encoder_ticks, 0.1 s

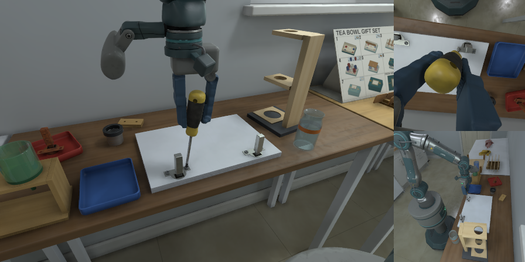R joints -4 7 120 0 53 22, 442 28 156, -1 0 -100, 31 95 0, 30. Torso joints 55. Base. Camera 88 210 378, 73 -43 -53, -50 -86 1
2006,2133,3408,2052,2656,2293,30,55,0,0,2048

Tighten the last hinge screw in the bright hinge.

2003,2133,3425,2049,2631,2494,20,55,0,0,2048
